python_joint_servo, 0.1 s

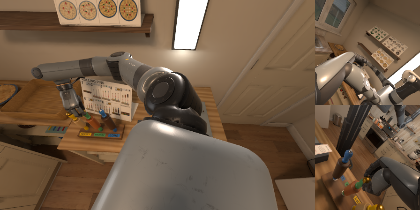R joints 60 49 -58 60 112 -95 -108, 584 -267 298, 0 0 -100, -61 79 0, 18, tips 16 30 123, 25 64 125, 6 65 124, -13 41 62. L joints 17 60 68 114 -38 102 -105, 169 295 835, -27 -93 -24, -96 28 -1, 96, tips 17 13 122, 29 -106 123, 6 -107 125, -18 -107 121. Torso joints 869. Base. Head -71 54. Camera 74 -69 834, 19 -56 -81, -95 -32 0
right.servo_j([1.052, 0.857, -1.012, 1.047, 1.961, -1.666, -1.882])
right.gripper.move(0.018)
right.move_thumb(0.016, 0.030, 0.123)
right.move_index(0.025, 0.064, 0.125)
right.move_middle(0.006, 0.065, 0.124)
right.move_ring(-0.013, 0.041, 0.062)
left.servo_j([0.288, 1.046, 1.183, 1.987, -0.671, 1.781, -1.825])
left.gripper.move(0.096)
left.move_thumb(0.017, 0.013, 0.122)
left.move_index(0.029, -0.106, 0.123)
left.move_middle(0.006, -0.107, 0.125)
left.move_ring(-0.018, -0.107, 0.121)
torso.move(0.869)
base.move(0.000, 0.000, 0.000)
head.move(-1.246, 0.942)

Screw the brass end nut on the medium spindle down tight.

right.servo_j([0.934, 1.033, -0.966, 1.289, 2.024, -1.353, -1.473])
right.gripper.move(0.003)
right.move_thumb(0.020, 0.052, 0.115)
right.move_index(0.024, 0.052, 0.121)
right.move_middle(0.006, 0.054, 0.120)
right.move_ring(-0.013, 0.041, 0.059)
left.servo_j([0.288, 1.043, 1.184, 1.986, -0.671, 1.784, -1.827])
head.move(-1.245, 0.940)
